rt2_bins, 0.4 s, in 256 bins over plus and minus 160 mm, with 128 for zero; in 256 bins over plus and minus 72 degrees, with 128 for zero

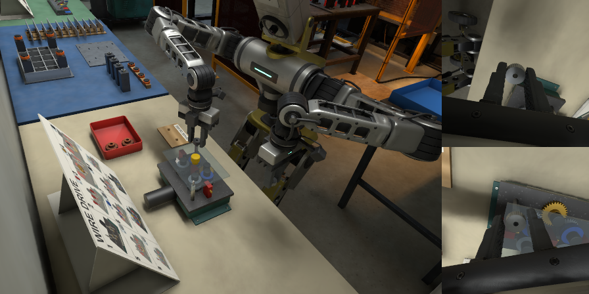R 384 13 946, 0 0 -100, -31 95 0, 32. L 354 285 982, 0 0 -100, 100 2 0, 25. Base. Camera 857 584 1517, -56 -55 -62, -75 65 10

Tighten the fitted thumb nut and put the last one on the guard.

0 128 128 128 128 128 213 182 128 128 128 128 128 128 212 128 128 128
